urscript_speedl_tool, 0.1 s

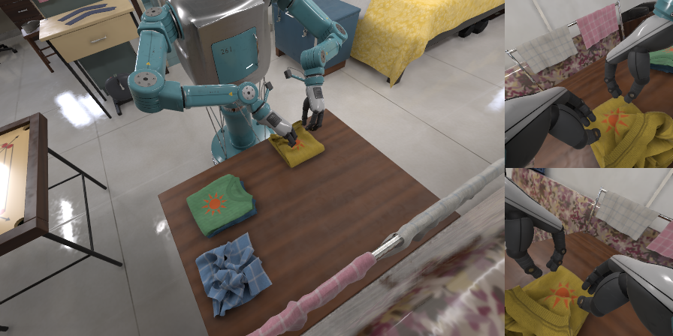R 52 627 570, 27 95 17, 63 -4 -77, 14, tips 16 34 123, 21 61 124, 4 64 125. L 125 626 628, -27 95 -15, -37 4 93, 15, tips 15 -33 123, 21 -62 125, 4 -63 125. Base. Camera 1430, -10 81 58, 99 12 0

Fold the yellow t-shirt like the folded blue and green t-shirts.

speedl(in_tool([-0.016, 0.001, 0.041, 0.00, 0.00, 0.00]), a=5) # right
rq_move(219) # right
set_thumb([0.000, -0.077, 0.023]) # right
set_index([-0.002, 0.057, 0.016]) # right
set_middle([0.000, 0.021, 0.017]) # right
speedl(in_tool([-0.015, -0.012, 0.034, 0.02, 0.03, -0.12]), a=5) # left
rq_move(243) # left
set_thumb([0.011, -0.073, -0.021]) # left
set_index([0.000, 0.045, -0.012]) # left
set_middle([0.000, 0.023, -0.010]) # left
set_base([0.000, 0.000, 0.00])
